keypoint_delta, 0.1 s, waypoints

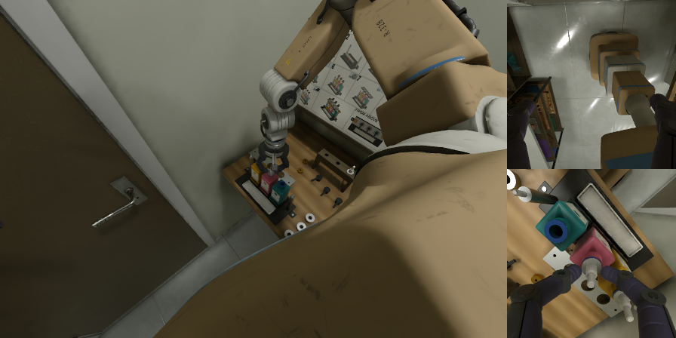R 64 537 371, 1 100 2, -100 1 9, 21, tips 0 -19 146, 0 18 147. L -380 219 22, 12 98 -14, 77 0 64, 126, tips 0 75 146, 0 -74 147. Base. Head -40 55. Camera 1541, 0 82 57, 100 0 0

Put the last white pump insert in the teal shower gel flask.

R499500500506500499497500500t500499500i500502500 L500499500500500500499500500 E501499
